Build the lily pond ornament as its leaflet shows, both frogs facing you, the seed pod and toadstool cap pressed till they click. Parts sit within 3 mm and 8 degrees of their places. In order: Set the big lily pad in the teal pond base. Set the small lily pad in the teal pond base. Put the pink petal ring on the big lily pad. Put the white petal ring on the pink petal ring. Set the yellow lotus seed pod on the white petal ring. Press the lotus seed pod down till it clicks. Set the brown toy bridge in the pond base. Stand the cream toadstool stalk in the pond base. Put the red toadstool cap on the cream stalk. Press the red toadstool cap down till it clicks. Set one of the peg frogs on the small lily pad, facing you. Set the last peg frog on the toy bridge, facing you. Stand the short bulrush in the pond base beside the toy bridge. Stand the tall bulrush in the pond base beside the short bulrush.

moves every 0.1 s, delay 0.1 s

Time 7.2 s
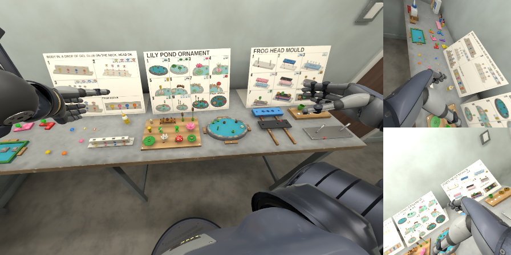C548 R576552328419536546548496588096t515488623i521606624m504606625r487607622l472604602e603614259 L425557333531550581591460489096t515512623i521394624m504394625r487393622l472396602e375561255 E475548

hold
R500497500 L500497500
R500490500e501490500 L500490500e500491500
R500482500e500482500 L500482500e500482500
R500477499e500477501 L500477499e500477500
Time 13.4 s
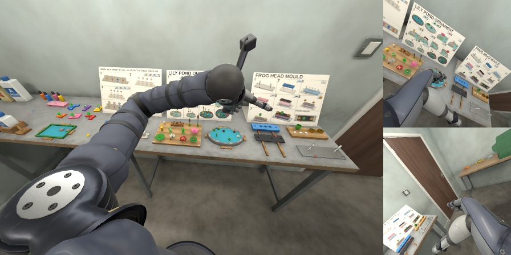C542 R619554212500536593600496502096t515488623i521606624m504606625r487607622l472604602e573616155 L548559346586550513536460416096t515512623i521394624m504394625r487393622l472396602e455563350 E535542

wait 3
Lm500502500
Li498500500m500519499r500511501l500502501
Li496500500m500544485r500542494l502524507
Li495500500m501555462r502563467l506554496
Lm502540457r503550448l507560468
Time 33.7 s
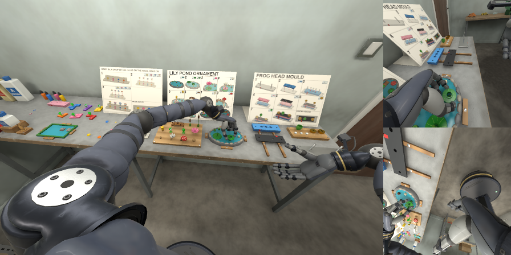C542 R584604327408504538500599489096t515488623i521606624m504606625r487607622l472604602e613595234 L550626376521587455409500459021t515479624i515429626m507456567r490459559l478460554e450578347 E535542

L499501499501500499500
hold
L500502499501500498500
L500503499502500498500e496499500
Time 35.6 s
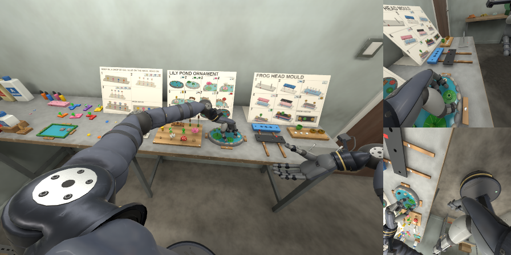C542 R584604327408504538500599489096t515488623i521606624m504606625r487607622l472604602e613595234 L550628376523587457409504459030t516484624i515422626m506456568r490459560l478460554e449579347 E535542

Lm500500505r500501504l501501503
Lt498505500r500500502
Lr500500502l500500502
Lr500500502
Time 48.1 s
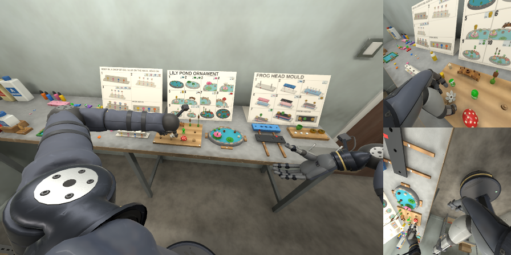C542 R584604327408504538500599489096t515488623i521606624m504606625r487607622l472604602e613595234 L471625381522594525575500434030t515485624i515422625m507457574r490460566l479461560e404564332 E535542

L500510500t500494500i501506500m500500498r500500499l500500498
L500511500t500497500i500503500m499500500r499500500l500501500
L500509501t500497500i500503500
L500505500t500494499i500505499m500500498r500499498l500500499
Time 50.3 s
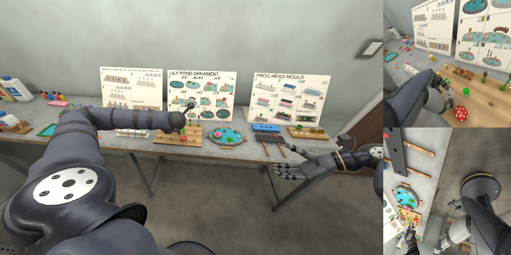C542 R584604327408504538500599489096t515488623i521606624m504606625r487607622l472604602e613595234 L482621381522594526576500435011t515471625i515433625m506457569r490460561l478460555e416568339 E535542

L554493500e554508522
L555494500501498500500m500499499r500499499l500500499e556508518
L555496499501498500500e557509513
L554496499500497500500e557506509
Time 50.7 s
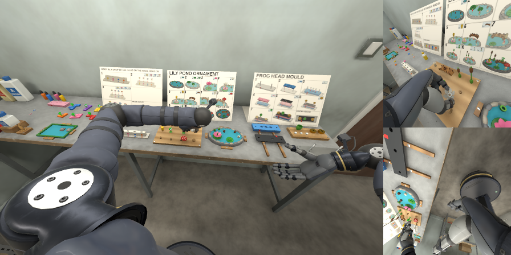C542 R584604327408504538500599489096t515488623i521606624m504606625r487607622l472604602e613595234 L506618381521594527578500438012t515471625i515433625m506456567r490459560l478460554e440572347 E535542

L552497499e554504505
L548498499501498500500e550501502
L538499500
L527501500
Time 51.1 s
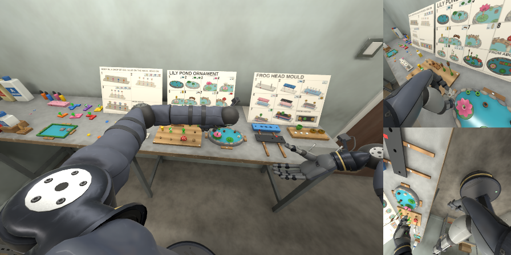C542 R584604327408504538500599489096t515488623i521606624m504606625r487607622l472604602e613595234 L527617381520594528581501441012t515471625i515433625m506456566r490458559l478460554e461572349 E535542

L514505500
L505507500500500499500
hold
hold
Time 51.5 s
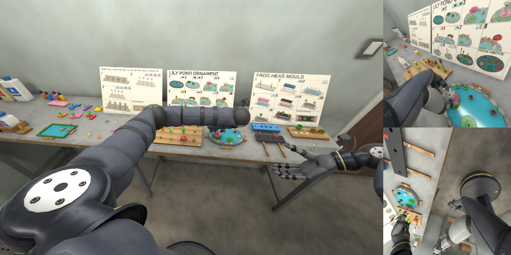C542 R584604327408504538500599489096t515488623i521606624m504606625r487607622l472604602e613595234 L533619381520594528581500441012t515471625i515433625m506456566r490458559l478460554e465574348 E535542

hold
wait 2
L500501499
L500502499500499500500
L500503499501498500500
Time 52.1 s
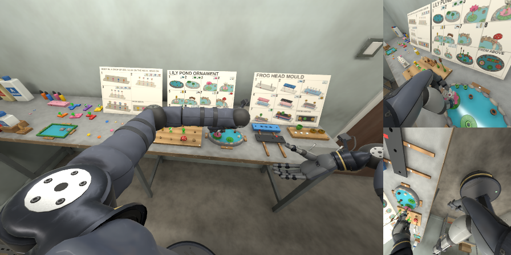C542 R584604327408504538500599489096t515488623i521606624m504606625r487607622l472604602e613595234 L533619381520594528581500441012t515471625i515433625m506456566r490458559l478460554e465574348 E535542

L500503499
L500504499
L500506500
L500509500
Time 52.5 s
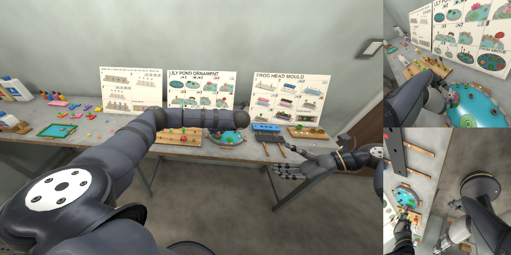C542 R584604327408504538500599489096t515488623i521606624m504606625r487607622l472604602e613595234 L533621381520594529582501442012t515471625i515433625m506456566r490458559l478460554e465575348 E535542

L500510500
L500507500
hold
hold
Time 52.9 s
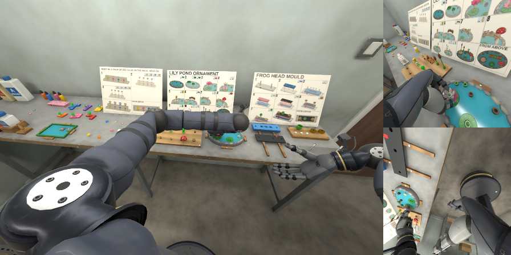C542 R584604327408504538500599489096t515488623i521606624m504606625r487607622l472604602e613595234 L533624381520594529582501443012t515471625i515433625m506456566r490458559l478460554e465577347 E535542

Lt501496499i500504499
Lm500500501
Ll501500501
Lr500500501
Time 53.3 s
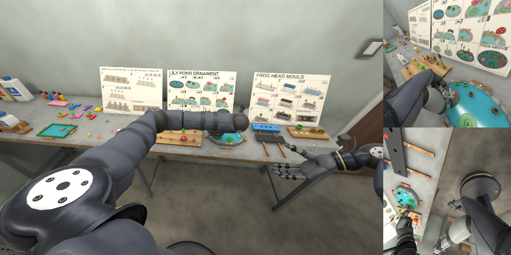C542 R584604327408504538500599489096t515488623i521606624m504606625r487607622l472604602e613595234 L533624381520594529582501442012t516471624i515433625m506456567r490458560l479460554e465577347 E535542

hold
Lt500497499i500503499
Lt500499500i500501500r500500499
Lt500501500i500499500
Lt500502500i500498500
Lt500504500i500497500
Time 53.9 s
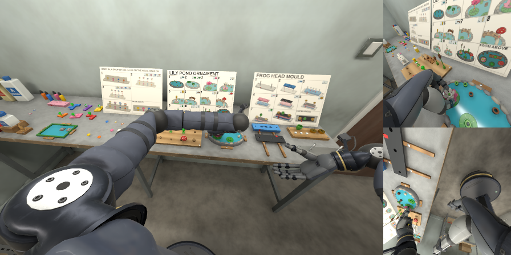C542 R584604327408504538500599489096t515488623i521606624m504606625r487607622l472604602e613595234 L533624381520594529582501442014t516473624i515431625m506456567r490459560l479460555e465577347 E535542

Lt500504500i500496500
Lt500504500i500498500m500500502r500500502l500500501
Lm500501504l500500502
Lm500501505
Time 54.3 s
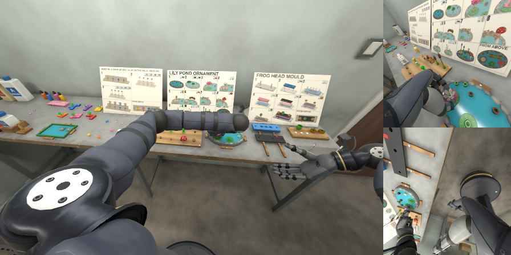C542 R584604327408504538500599489096t515488623i521606624m504606625r487607622l472604602e613595234 L533624381520594529582501442019t516477624i515428625m506456569r490459561l479460556e465577347 E535542

Lr500500502l500500502
L500499500m500500502
L499494500m500500502r500500502l500500502
L496488500r500500502
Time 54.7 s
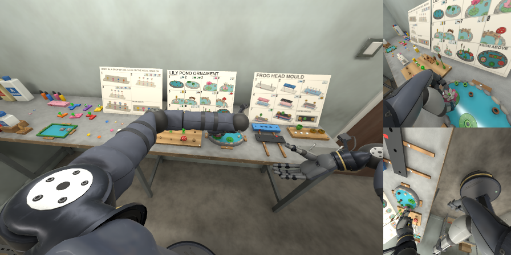C542 R584604327408504538500599489096t515488623i521606624m504606625r487607622l472604602e613595234 L533624381520594529582501442019t516477624i515428625m506457573r490459563l478460557e465577347 E535542

L484485502501500500500
L470485504502500499500r500501501l500501501
L458489507502500498500r500501501e457491503
L451493508502500498500e449491500
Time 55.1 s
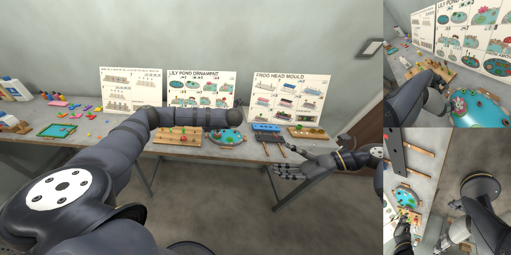C542 R584604327408504538500599489096t515488623i521606624m504606625r487607622l472604602e613595234 L522617383521593531582501442019t516477624i515428625m506457574r490459565l478461559e453573349 E535542

L448496509502500498500r500500501e446492496
L448498509502500498500l501500500e446492492
L448499508502500498500
L447500508503501498500
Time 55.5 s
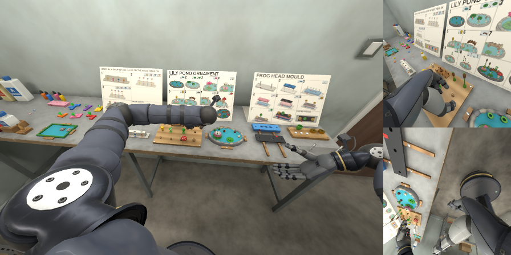C542 R584604327408504538500599489096t515488623i521606624m504606625r487607622l472604602e613595234 L499616386524591534582500442019t516477624i515428625m506457574r490459566l479461559e429570345 E535542

L447500509503501498500
L448500509502500499500
L448501508502500498500
L449502508503500498500
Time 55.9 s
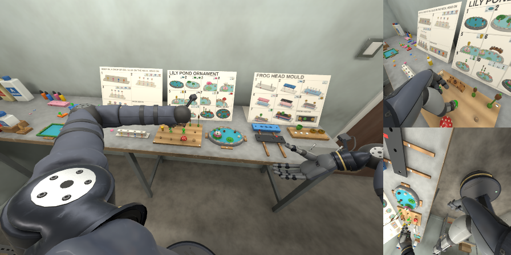C542 R584604327408504538500599489096t515488623i521606624m504606625r487607622l472604602e613595234 L477616390527589537581500441019t516477624i515428625m506457574r490459566l479461559e408565335 E535542

L451503508503500498500
L456504507502500498500
L466507505
L478509504501500500500
